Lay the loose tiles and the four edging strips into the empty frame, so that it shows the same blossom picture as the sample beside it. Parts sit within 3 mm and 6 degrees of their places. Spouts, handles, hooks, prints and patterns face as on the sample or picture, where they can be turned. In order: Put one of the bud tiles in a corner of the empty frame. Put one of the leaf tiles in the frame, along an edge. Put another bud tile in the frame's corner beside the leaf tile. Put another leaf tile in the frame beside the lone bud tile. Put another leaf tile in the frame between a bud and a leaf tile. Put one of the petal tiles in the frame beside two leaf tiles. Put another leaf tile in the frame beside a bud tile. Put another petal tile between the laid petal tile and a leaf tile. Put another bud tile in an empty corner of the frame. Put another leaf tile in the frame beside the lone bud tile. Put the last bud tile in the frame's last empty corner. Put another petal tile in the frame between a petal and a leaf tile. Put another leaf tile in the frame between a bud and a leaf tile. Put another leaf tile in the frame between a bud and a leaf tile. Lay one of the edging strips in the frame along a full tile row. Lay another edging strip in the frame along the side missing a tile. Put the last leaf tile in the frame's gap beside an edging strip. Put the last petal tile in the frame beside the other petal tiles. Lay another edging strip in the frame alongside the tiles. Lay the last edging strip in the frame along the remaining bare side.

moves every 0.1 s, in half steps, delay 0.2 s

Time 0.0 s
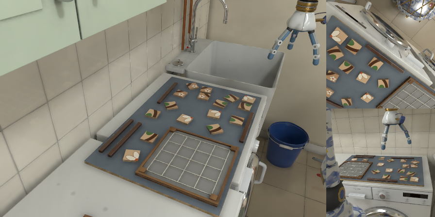C533 R616586471501600500468500405142t500418647i571541647m429541647e664520406

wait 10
B503502498
B511507492
B521513484
B530518478
B537522473
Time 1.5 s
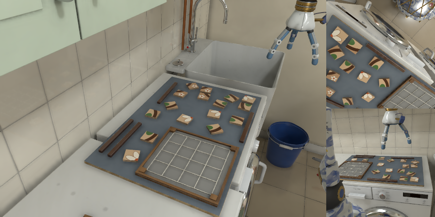C533 R614586472500600500467500406142t500418647i571541647m429541647e662520406

B540524471
B540524470
B536522473
B531518478
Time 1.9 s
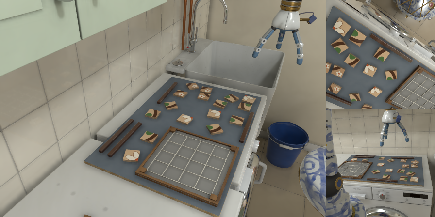C533 R602586473501600500459500409142t500418647i571541647m429541647e646520404

B522513485
B511507492
hold
hold
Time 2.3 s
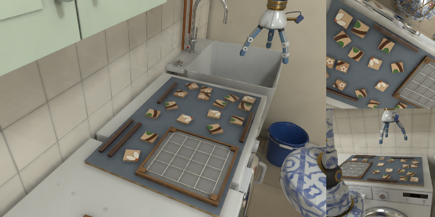C533 R594586476501600500454500411142t500418647i571541647m429541647e632520404

hold
hold
hold
hold
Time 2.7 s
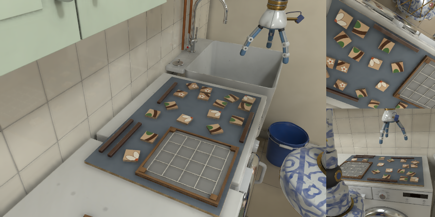C533 R594586476501600500454500411142t500418647i571541647m429541647e631520404

R489514509497506499500t500504500i497498500m503498500
R476530519496514498500t500509500i492495500m508495500
R459550532492524495500t500512500i490494500m510494500
R448566541491532496500t500510500i491495500m509495500
R439578549489538497500t500507500i491495500m509495500
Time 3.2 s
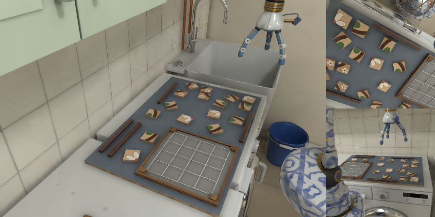C533 R592589478501600498450499414139t500422647i567539647m433539647e627521406

R438580552489540497500t500506500i491495500m509495500
R437580550489540497500t500505500i491495500m509495500
R435582551487542498500t500506500i491495500m509495500
R436582553488542500500t500507500i491495500m509495500
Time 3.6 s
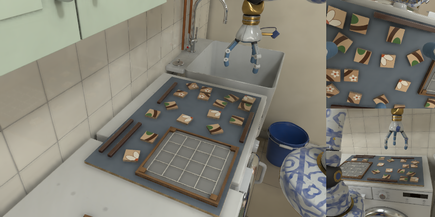C533 R580604487503599489429495430113t500434647i555532647m445532647e610530420

R436584553488540503500t500508500i491495500m510495500
R435582551488540503500t500508500i490494500m510494500
R437578550488540503500t500508500i496498500m504498500
R442562547489538505500t500508500i496498500m504497500
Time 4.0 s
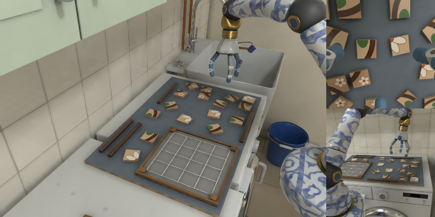C533 R566622498500598479411490455091t500442647i545526647m455526647e596546437

R449546543491534505500t500508500i498499500
R463544532494526506500t500501499i496498499m504498499
R475546520496516505500t500510498i484491496m515491496
R487530510499508503500t500501500i499499500m501499500
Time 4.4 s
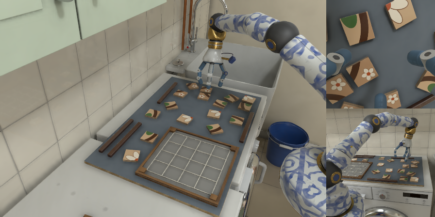C533 R554635508492596472403487481076t500452647i539523647m461522647e592567451

Rt500511499i491494498m509495498
Rt500499501i507504502m493504502
Ri506503501
hold
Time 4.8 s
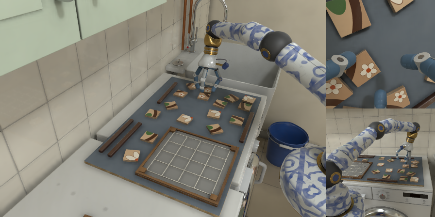C533 R550642511488595471402485489061t500458646i532518646m468518646e592573455

hold
hold
R500498500
hold
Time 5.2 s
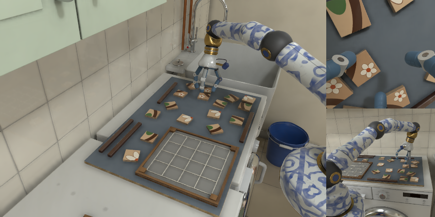C533 R550642511488595472402485489070t500457647i538521647m463521647e592573455

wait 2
R502504503
R506512506
R506530506499500498500
R503542505
R502532503
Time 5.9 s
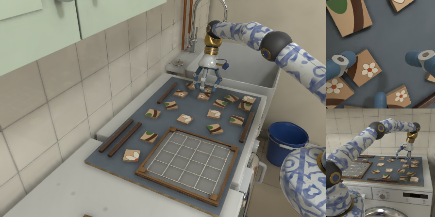C533 R551643511488595472402485489070t500457647i538521647m463521647e592574456

hold
hold
hold
R498510501
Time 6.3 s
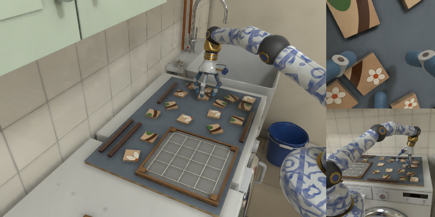C533 R552649512489595471402485489070t500457647i538521647m463521647e592577457

R498518501
R498518501
R500514500
R500510500
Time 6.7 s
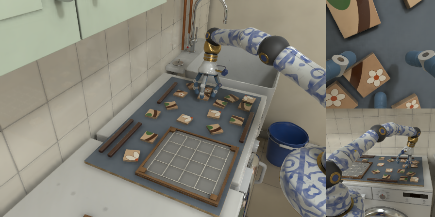C533 R551651512489595471402485489070t500457647i538521647m463521647e592578457

hold
R500508500499500498500m499500500
Rt500499500
hold
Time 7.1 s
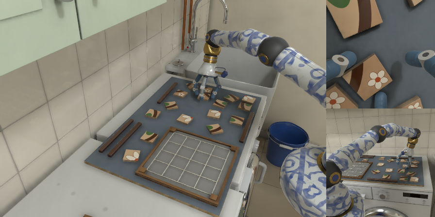C533 R551652512489595472402485489070t500457647i538521647m463522647e592579457

Rm498500500
R499506498
R499500498
R500494500t500502500i497499500m501498501
Rt500508500i492496500m507496501
R502496499t500512500i489494500m510494500
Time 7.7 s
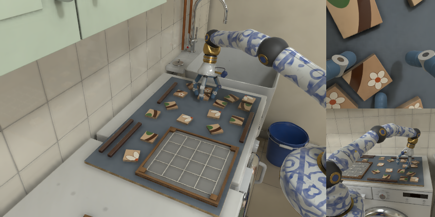C533 R551652512490595472402486489070t500457647i538521647m463522646e592579457

Rt500512500i489494500m511494500
Rt500503500i499499500m502499500
Rt500501499i498499498m504498498
Rt500507498i492496497m510494497
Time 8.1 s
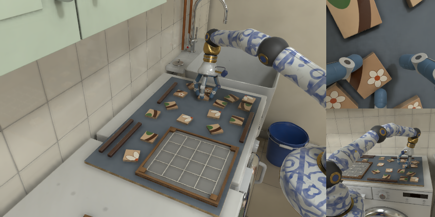C533 R551651512489595471402486489051t500467647i528516647m470517647e592579457

hold
Ri494496499
hold
hold
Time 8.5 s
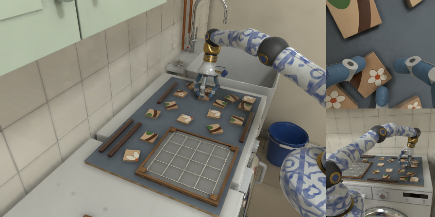C533 R551651512490595471402486489040t500470646i521513644m474518646e592579457

R500496500
R500490500
R500484500
R498478497500502500500e495490491
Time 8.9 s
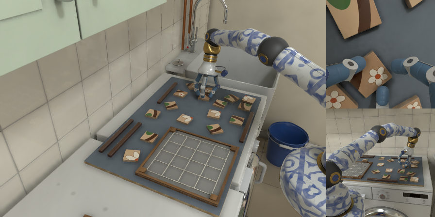C533 R551651512490595471402486489039t500470646i520511644m475518646e592579457

R491472482500512500500
R483468464500524500500
R470472436500542500500
R459478413500558500500
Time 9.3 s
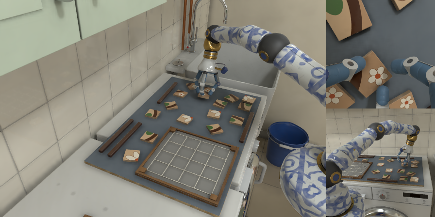C533 R550646510488595472401486495039t500470646i520511644m476518646e591575455

R452486398502566499500
R452494394500570500500e484420388
R452498391500572500500
R451498389499572498500
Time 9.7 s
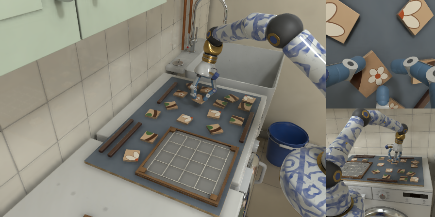C533 R540642491477595480408485536039t500470646i520511644m476518646e587556438

R450498387499572498500
R451500392500572500500
R450500390500572500500e494480386
R451500392500570500500e489496385
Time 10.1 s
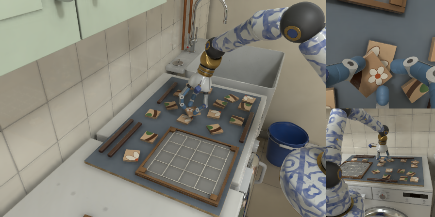C533 R529642468470595495439485578039t500470646i520511644m476518646e585543414

R450504399500566500500
R457508409500558500500
R468512433500544500500
R478514457500528500500
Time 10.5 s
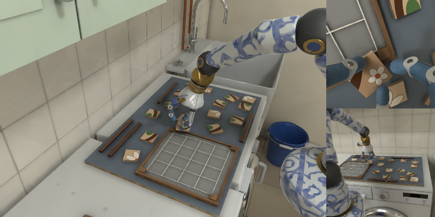C533 R519643447471595511484484597039t500470646i520511644m476518646e583541391

R490510480
R496504493498504501500
hold
hold
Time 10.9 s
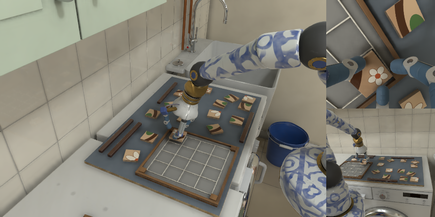C533 R515645440474595516502484599039t500470646i520511644m476518646e581545379

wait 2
R503500501
hold
R500500500
hold
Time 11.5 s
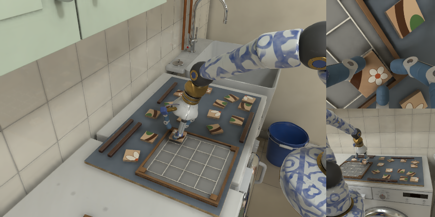C533 R515645440473595515502485599039t500470646i520511644m476518646e581545380

R500500500
hold
R501504502500502500500
R501512506499504503500
R502516508498504504500
R501514506
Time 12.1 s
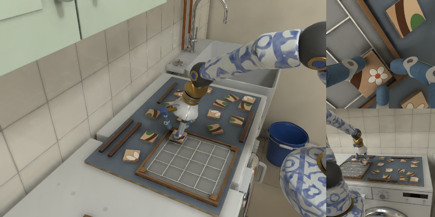C533 R515646440473595516503485599039t500470646i520511644m476518646e581545380

R501510502
R500508500
R501504502t500504499i501501500m503494498
Rt500500499i505503501m499497499
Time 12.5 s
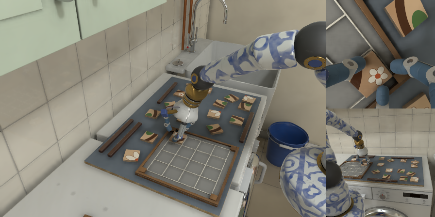C533 R515649441472595515505486599039t500470646i520511644m476518646e580546382

Rt500495500i510506502m494500500
Rt500494500i511506502m493501500
Rt500493501m493502501
hold
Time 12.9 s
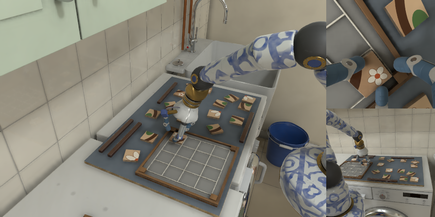C533 R515649441472595515505486599046t500468646i526515646m473517646e580546382

Rm498500500
R500500500t500501500
Rt500501500
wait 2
R500494500
R500486500
